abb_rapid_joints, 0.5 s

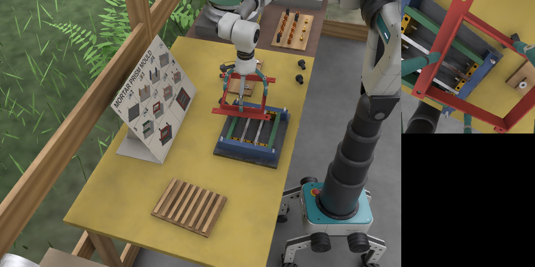R joints 75 40 -80 106 -102 93 -15, 452 -95 119, 0 0 -100, -19 -98 0, 143, tips 0 -57 200, 77 43 200, -78 44 200. Torso joints 450. Base. Camera 536 1020 1166, 5 -67 -74, -100 -3 -4
MoveAbsJ [74.6,40.0,-79.9,105.8,-101.9,93.3,-14.7], vmax, fine, tool0;
g_MoveTo 143.4;
Set_thumb [0.0,-56.9,200.3];
Set_index [77.1,43.2,200.3];
Set_middle [-77.5,43.6,200.2];
Set_torso [449.6];
Set_base [0.0,0.0,0.0];

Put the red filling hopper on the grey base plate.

MoveAbsJ [73.6,24.5,-81.2,102.6,-104.6,95.0,2.8], vmax, fine, tool0;
g_MoveTo 128.4;
Set_thumb [0.0,-50.9,200.3];
Set_index [23.3,33.9,203.3];
Set_middle [-24.5,34.6,204.2];
Set_base [0.1,0.0,0.0];
